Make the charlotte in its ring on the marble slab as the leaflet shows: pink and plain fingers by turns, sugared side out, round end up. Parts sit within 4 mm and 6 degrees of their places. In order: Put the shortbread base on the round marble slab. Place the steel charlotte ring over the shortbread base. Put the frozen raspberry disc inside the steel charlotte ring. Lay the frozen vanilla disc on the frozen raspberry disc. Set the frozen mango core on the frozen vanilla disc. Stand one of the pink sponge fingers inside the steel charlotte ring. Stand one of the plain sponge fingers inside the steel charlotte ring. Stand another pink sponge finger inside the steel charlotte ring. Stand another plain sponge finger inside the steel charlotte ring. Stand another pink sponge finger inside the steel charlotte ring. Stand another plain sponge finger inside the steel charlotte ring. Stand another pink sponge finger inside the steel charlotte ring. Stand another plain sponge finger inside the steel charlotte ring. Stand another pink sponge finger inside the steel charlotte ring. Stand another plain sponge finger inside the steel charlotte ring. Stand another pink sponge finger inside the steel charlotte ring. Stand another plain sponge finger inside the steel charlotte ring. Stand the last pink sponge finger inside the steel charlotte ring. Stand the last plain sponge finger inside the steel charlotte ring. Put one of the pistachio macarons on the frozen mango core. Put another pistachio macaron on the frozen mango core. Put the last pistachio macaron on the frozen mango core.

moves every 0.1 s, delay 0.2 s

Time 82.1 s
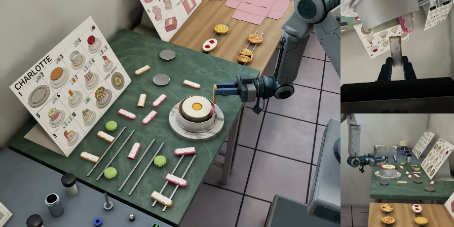C547 R537729491400501496504476403022e599641484

R499516498499505502500
R499518499500504501500
R500517498
R501515500
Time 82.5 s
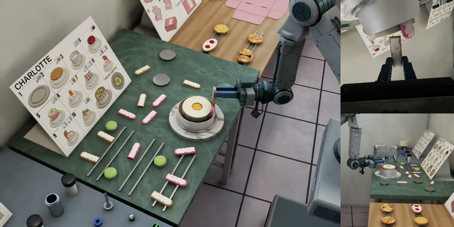C547 R537733491400498500500475403022e596646487

R501515500500501500500
R500518500500502500500
R499517499
R499513499
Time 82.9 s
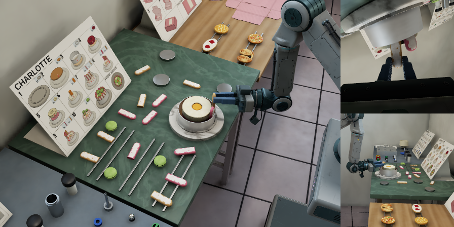C547 R537739490400497502498476403022e593653490

R500506500
hold
hold
hold
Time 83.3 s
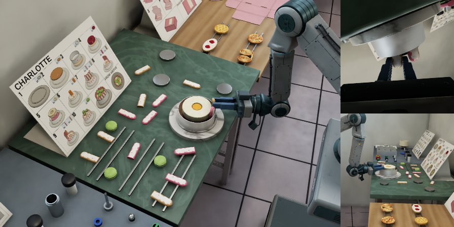C547 R537745490400498503497475403022e590659493

R500500500500500500504
hold
hold
hold
hold
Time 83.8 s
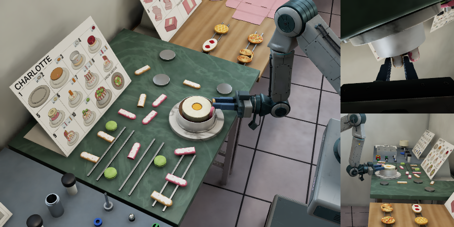C547 R537745490400498503497475403026e591658493

hold
R500497500
R500495500
R500494499
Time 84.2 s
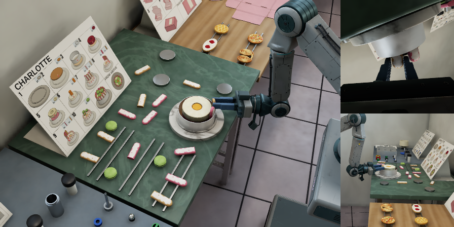C547 R537745490400498503497475403026e591658493

R500494499
R500494499
R500494499
R500494497
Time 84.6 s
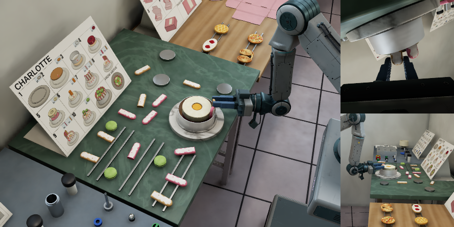C547 R537742490400498503497475403026e591656492

R499494496
R500492496
R500489498
R498481499500500499500
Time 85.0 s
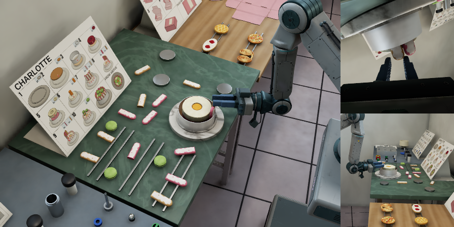C547 R536740489400498504497476403026e592654490

R492474500500501497500
R477473500500503493500
R461479501500506488505
R449488502501508484500
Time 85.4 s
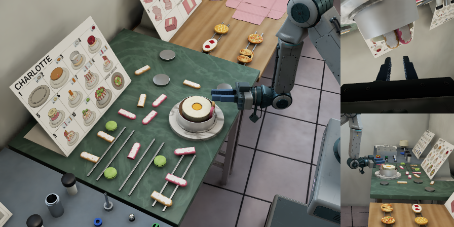C547 R534732489400500505495476403026e596646486

R444494503501509482500
R442500503500509481500
R442504503500509480500e489493467
R442509503500509480500e481501470
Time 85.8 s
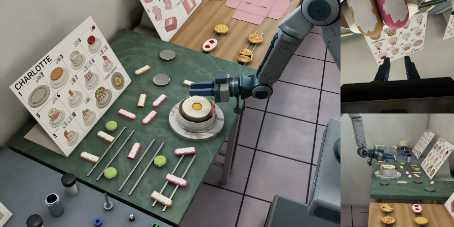C547 R514727490404522515480479404031e598633470

R442512503500509480500
R443517502500509480500
R444522502501509480500
R447528501501508481500
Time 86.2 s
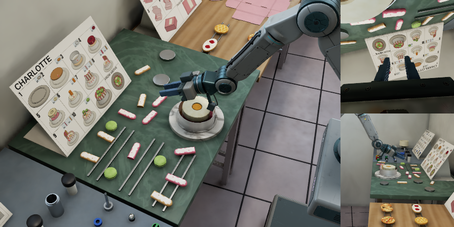C547 R490731492415547526464486408031e591632458

R451534501500507483500
R460540501500506486500
R469543501501505489500
R481539501501503493500
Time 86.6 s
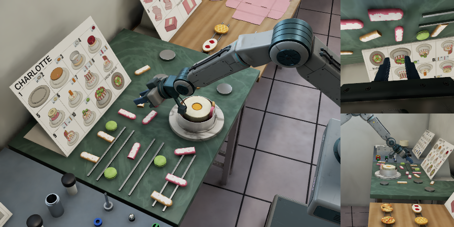C547 R470742493433566534452496413031e574646445

R491531501501501497500
R498517502
hold
hold
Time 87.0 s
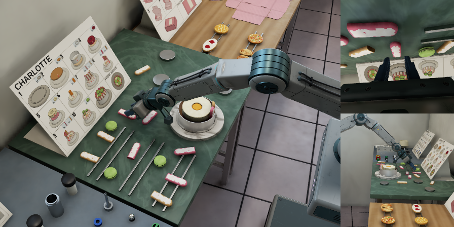C547 R463756493440571537449501414031e562663438

hold
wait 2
R501507500
R501513500
R501515501
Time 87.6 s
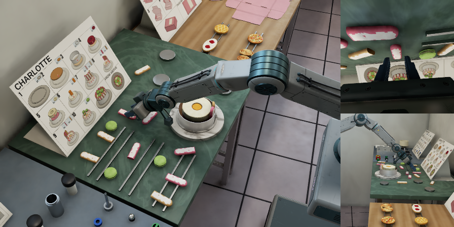C547 R463756493440571537449501414031e562664438

R500511501
hold
hold
R500500500
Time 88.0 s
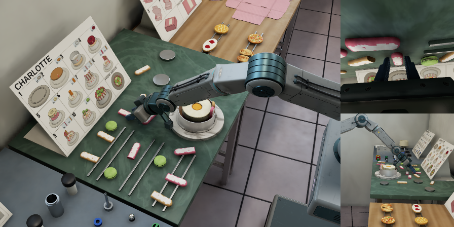C547 R463761493440571537449501414031e560667439

R500500500500500500491
hold
hold
hold
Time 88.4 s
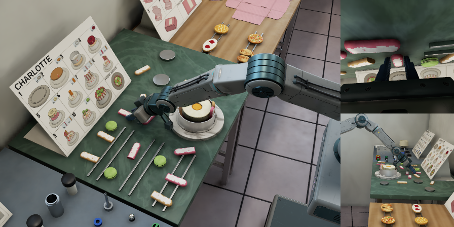C547 R463762493440571537449501414024e560667439

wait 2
R501492501500501500500
R504485503498502500500
R513481510493507499500
R524483519488514498500
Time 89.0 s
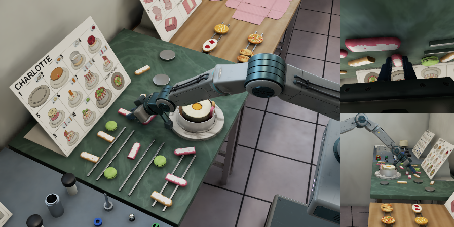C547 R463760494440571537448501415022e560667438

R535483526482521498500
R544482528478525498500
R551480527473529498500
R555480523471532497500
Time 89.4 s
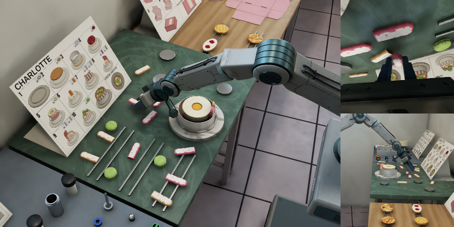C547 R474753501449579535431487429022e565658442

R557480517469534497500
R557480511467535498500
R555480504466535499500
R553479498465535499500
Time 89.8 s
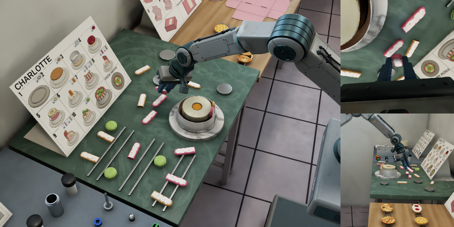C547 R496745509464591519408468476022e575646450

R549479491463535499500
R546479487462536499500
R542480484461535500500
R538480482461533500500
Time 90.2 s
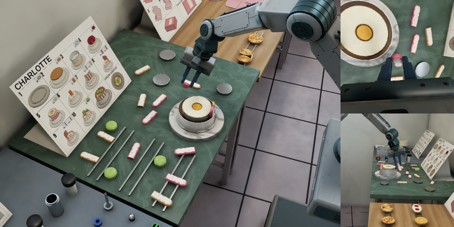C547 R517736507466593490412472539022e587636458

R533483482462530501500
R527489484465526501500
R519498488474519501500
R511505492483512501500
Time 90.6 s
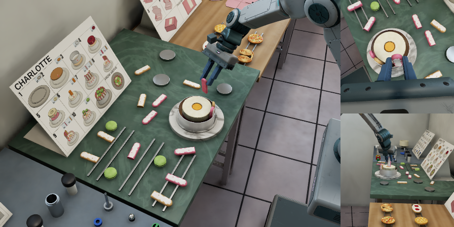C547 R532729500453579462441503580022e598629464

R505506496491506501500
hold
hold
hold
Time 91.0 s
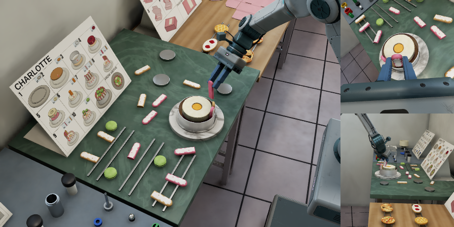C547 R536730497444569454454521586022e601630468

R501505499500501499500
R501510498499503499500
R500516497499504500500
R499518498500503500500
R500516500500502500500
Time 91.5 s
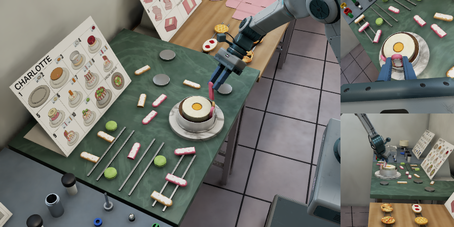C547 R536732497444569454455522587022e601630469

R502514500
R502516500500501500500
R500518499500501500500
R499517499500501500500
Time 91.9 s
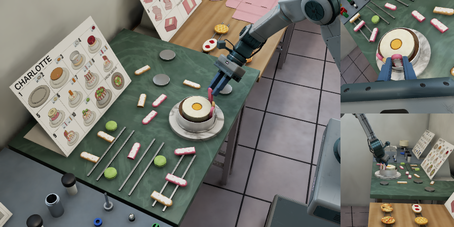C547 R536739496443569456458522588022e599633471

R499513500
R500506500
hold
hold
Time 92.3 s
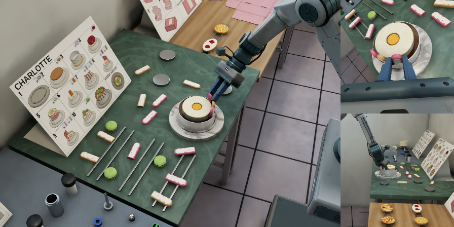C547 R536745496442569456459522589022e596636473

hold
R500500500500501500504
hold
hold
hold
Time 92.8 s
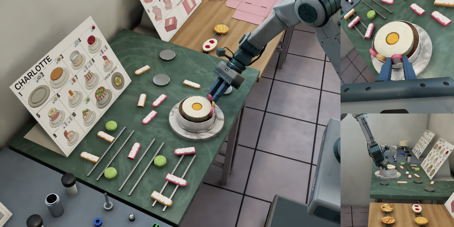C547 R536746496442569457459522589022e596636473

hold
hold
hold
R501498500500499500500
R501496499
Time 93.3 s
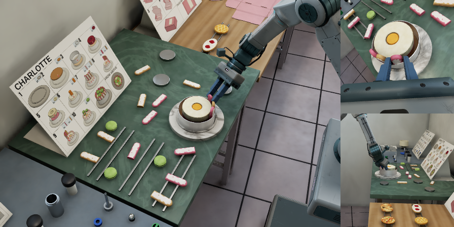C547 R536746496442569457460522589026e596636473

R501494498
R501495497
R502495496
R502495496
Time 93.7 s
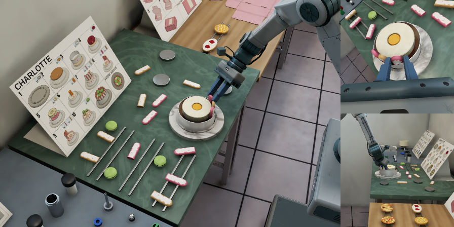C547 R536744495442569456459522589026e597635473

R501488497
R501481499500499499500
R501481502502496495500
R502487505505493491505
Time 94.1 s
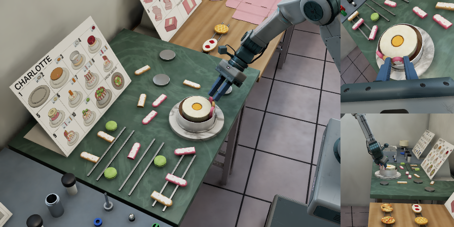C547 R537741494442569456459522589026e598633471

R502498512509489485500
R502506520513487481500
R500514529517487479500
R498518535520488480500
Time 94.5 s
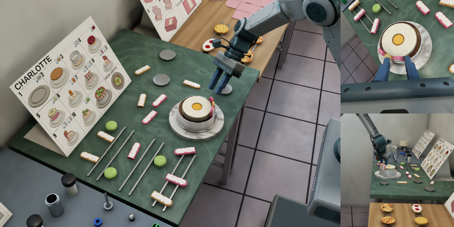C547 R538737497459580457452521585031e598631467

R494522541523489482500
R490525544524490485500
R488530540522492489500
R488532533518494492500
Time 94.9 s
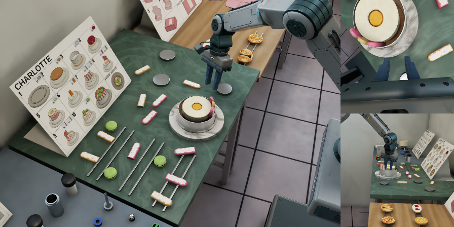C547 R537744512489597478443512582031e587639463

R492530522512497496500
R495525511507499498500
R499515505
hold
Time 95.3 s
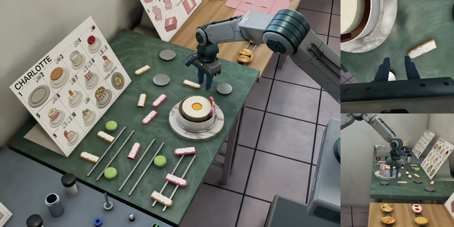C547 R533756524500600499438501579031e575650462

hold
hold
hold
B501500500
B507500500
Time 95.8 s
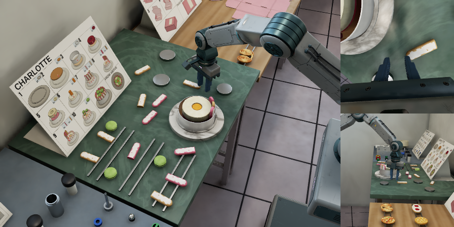C547 R533758525501600501438500579031e574653462

B517500500
B531500500
B543500500
B553500500
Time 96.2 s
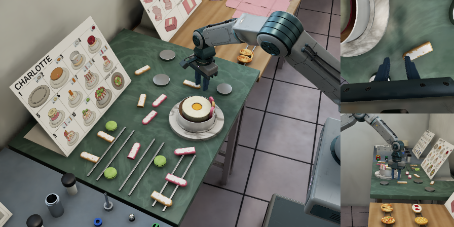C547 R529758526501600501438500579031e571653463

R499501500 B561500499
B566500499
B569500499
B568500500
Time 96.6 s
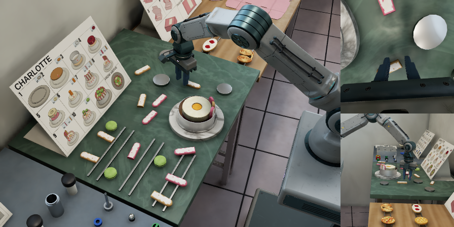C547 R509758535501600501438500579031e553653471

B565500500
B559500500
B551500500
B541500500
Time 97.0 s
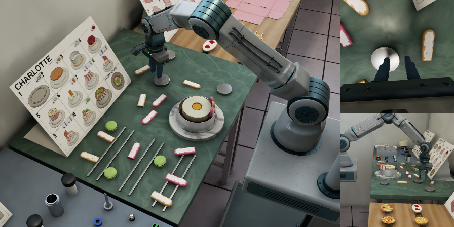C547 R484759546501600500438500579031e528653483

B529500500
B516500500
hold
hold
